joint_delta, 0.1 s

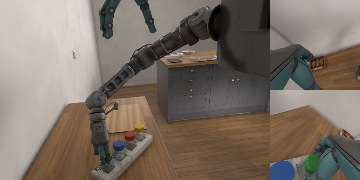R joints 41 53 -64 84 -82 50 117, 512 -256 100, 0 0 -100, 28 96 1, 56, tips 14 11 124, 24 82 126, 6 82 126, -10 42 61. L joints 111 14 -78 102 76 -100 85, 455 -59 573, 0 0 -100, -100 0 0, 96, tips 15 12 123, 21 -106 124, 4 -106 125, -13 -107 122. Torso joints 573. Base. Camera 639 349 591, -39 -85 -35, -90 43 -6

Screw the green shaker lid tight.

R500500500500500500500498t501501500i500499500m500499500r500499504 B500500500
